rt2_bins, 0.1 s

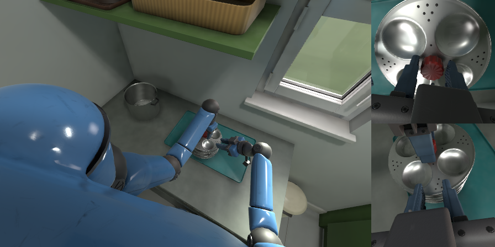R 531 94 167, 14 76 -64, 98 -18 0, 30. L 548 194 154, 0 -1 -100, 26 96 -1, 44. Base. Camera 92 39 901, 50 31 -81, 53 -85 0

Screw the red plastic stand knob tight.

0 128 128 128 128 128 128 172 127 128 128 128 127 128 244 128 128 128
